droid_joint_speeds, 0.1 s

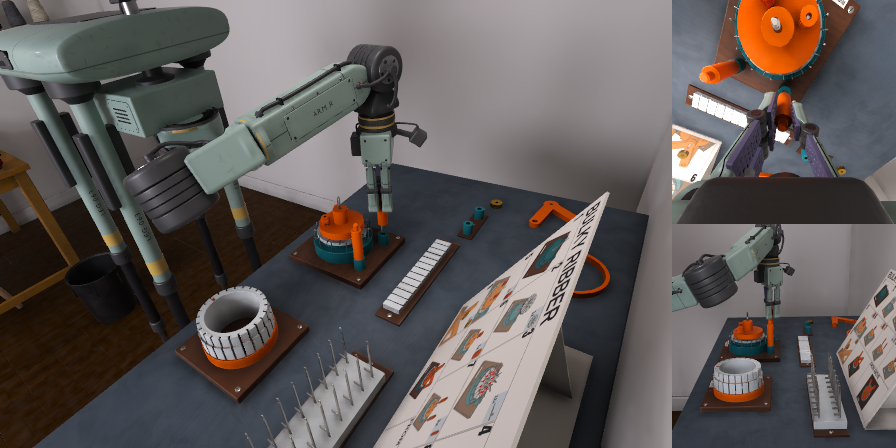R joints 43 105 -70 114 112 -102 -132, 619 116 121, 0 -1 -100, -46 89 -1, 17. Torso joints 578. Base. Camera 983 -438 516, -55 62 -55, 79 60 -11

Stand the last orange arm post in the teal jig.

[0.01, -0.03, -0.02, 0.03, -0.03, 0.02, 0.00, 0.94, 0.000, 0.000, 0.000, 0.00]
